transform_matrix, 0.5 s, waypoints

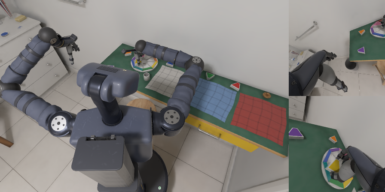R 621 -65 904, 4 0 -100, 98 21 4, 28, tips 15 16 124, 15 74 125, 6 45 63, -10 42 56, -22 42 51. L 500 286 1063, 0 0 -100, -100 0 0, 96, tips 15 12 123, 21 -106 124, 4 -106 125, -13 -107 122, -28 -104 102. Base. Camera -246 -140 1643, 60 3 -80, -1 -100 -5
right matrix: -0.215 0.976 0.038 0.621 0.977 0.215 0.005 -0.065 -0.003 0.038 -0.999 0.904; gripper: 0.028; thumb: 0.015 0.016 0.124; index: 0.015 0.074 0.125; middle: 0.006 0.045 0.063; ring: -0.010 0.042 0.056; little: -0.022 0.042 0.051
left matrix: 0.000 -1.000 -0.001 0.500 -1.000 0.000 -0.001 0.286 0.001 0.001 -1.000 1.063; gripper: 0.096; thumb: 0.015 0.012 0.123; index: 0.021 -0.106 0.124; middle: 0.004 -0.106 0.125; ring: -0.013 -0.107 0.122; little: -0.028 -0.104 0.102
base: 0.000 0.000 0.000

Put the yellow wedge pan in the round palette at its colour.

right matrix: -0.692 0.722 0.022 0.643 0.722 0.691 0.024 -0.122 0.002 0.033 -0.999 0.903; gripper: 0.013; thumb: 0.016 0.030 0.122; index: 0.016 0.061 0.122; ring: -0.011 0.042 0.056; little: -0.021 0.041 0.052
left matrix: 0.000 -1.000 -0.001 0.500 -1.000 0.000 0.000 0.286 0.000 0.001 -1.000 1.063
base: 0.000 0.000 0.001
